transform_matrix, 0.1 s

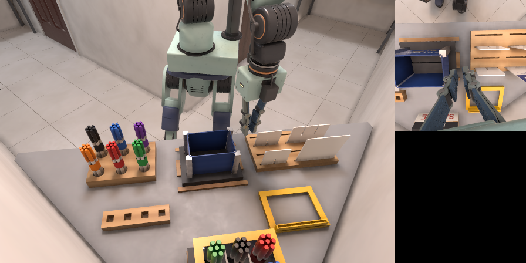R 421 203 163, 0 0 -100, -48 88 0, 13. Base. Camera 887 119 625, -68 -9 -73, -13 99 0
matrix: -0.880 -0.476 0.002 0.421 -0.476 0.880 -0.001 0.203 -0.002 -0.002 -1.000 0.163; gripper: 0.013
base: 0.000 0.000 0.000

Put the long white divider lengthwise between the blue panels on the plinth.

matrix: -0.794 -0.608 0.003 0.410 -0.608 0.794 0.000 0.227 -0.002 -0.002 -1.000 0.161
